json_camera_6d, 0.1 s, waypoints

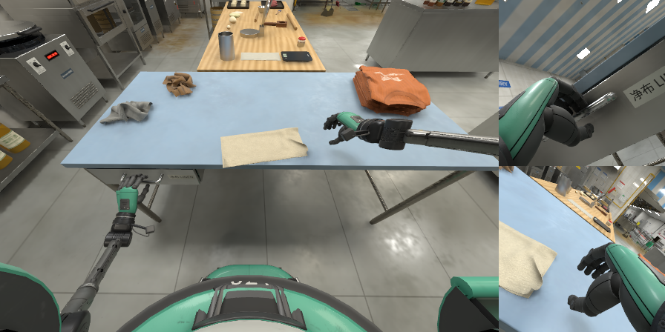R 296 -117 611, -13 30 95, -13 -95 28, 45, tips 15 17 124, 21 77 125, 4 77 126, -13 77 122, -28 79 109. L -433 68 694, 1 -48 88, 0 88 48, 28, tips 15 -26 124, 21 -69 125, 4 -69 125, -13 -69 122, -27 -71 109. Base. Head 0 48. Camera 1323, 0 -60 -80
{"right": {"position": [0.296, -0.117, 0.611], "rotation": [-0.983, 0.084, -0.163, -0.128, -0.951, 0.281], "gripper": 0.045, "thumb": [0.015, 0.017, 0.124], "index": [0.021, 0.077, 0.125], "middle": [0.004, 0.077, 0.126], "ring": [-0.013, 0.077, 0.122], "little": [-0.028, 0.079, 0.109]}, "left": {"position": [-0.433, 0.068, 0.694], "rotation": [1.000, 0.006, -0.009, -0.001, 0.876, 0.482], "gripper": 0.028, "thumb": [0.015, -0.026, 0.124], "index": [0.021, -0.069, 0.125], "middle": [0.004, -0.069, 0.125], "ring": [-0.013, -0.069, 0.122], "little": [-0.027, -0.071, 0.109]}, "base": [0.000, 0.000, 0.000], "head": [0.000, 0.838]}

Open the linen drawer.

{"right": {"position": [0.296, -0.116, 0.612], "rotation": [-0.983, 0.080, -0.163, -0.124, -0.952, 0.279], "gripper": 0.045, "thumb": [0.015, 0.017, 0.124], "index": [0.021, 0.076, 0.125], "middle": [0.004, 0.076, 0.126], "ring": [-0.013, 0.076, 0.122], "little": [-0.027, 0.079, 0.109]}, "left": {"position": [-0.433, 0.064, 0.701], "rotation": [1.000, 0.011, -0.011, -0.004, 0.879, 0.477], "gripper": 0.027, "thumb": [0.015, -0.026, 0.124], "index": [0.021, -0.068, 0.125], "middle": [0.004, -0.069, 0.125], "ring": [-0.013, -0.069, 0.122], "little": [-0.027, -0.071, 0.109]}, "base": [0.000, 0.000, 0.000], "head": [-0.010, 0.832]}
